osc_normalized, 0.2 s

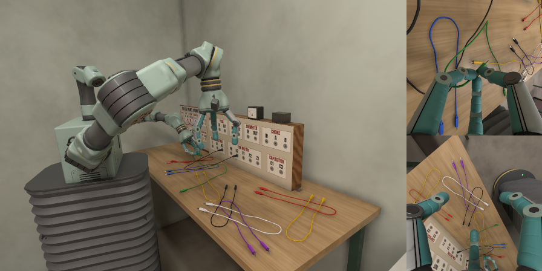R 443 -341 1151, 5 -5 -100, -74 67 -7, 96, tips 0 -56 147, 49 28 147, -49 28 147. L 486 243 925, 38 -48 -79, 49 -62 62, 7, tips 0 18 147, 8 0 142, -8 1 142. Base. Camera 258 -975 1330, 21 95 -24, 97 -23 -6

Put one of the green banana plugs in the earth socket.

[0.000, 0.000, 0.000, 0.000, 0.000, 0.000, -0.35, 0.000, 0.000, 0.000, 0.000, 0.000, 0.000, 0.000, 0.000, 0.000, 0.045, 0.163, 0.014, 0.011, 0.005, 0.227, 0.94, 0.000, 0.000, 0.000, 0.000, 0.000, 0.000, 0.000, 0.000, 0.000, 0.000, 0.000, 0.000]
